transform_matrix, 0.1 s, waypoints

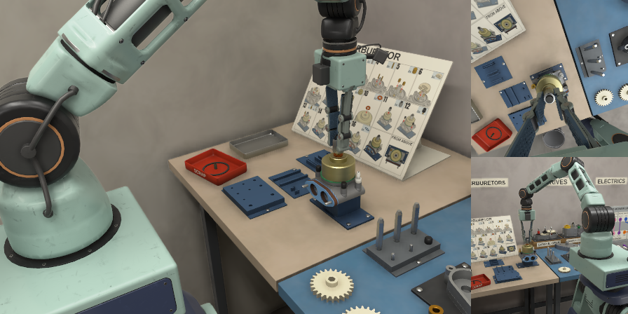R 166 -559 182, 0 1 -100, -99 11 0, 22. Base. Camera -539 -2 610, 81 -37 -46, -45 -89 -9
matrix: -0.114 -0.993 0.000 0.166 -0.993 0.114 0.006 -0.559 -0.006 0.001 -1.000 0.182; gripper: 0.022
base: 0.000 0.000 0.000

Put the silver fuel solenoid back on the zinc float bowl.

matrix: -0.127 -0.992 -0.004 0.166 -0.992 0.127 0.006 -0.559 -0.006 0.005 -1.000 0.179; gripper: 0.014
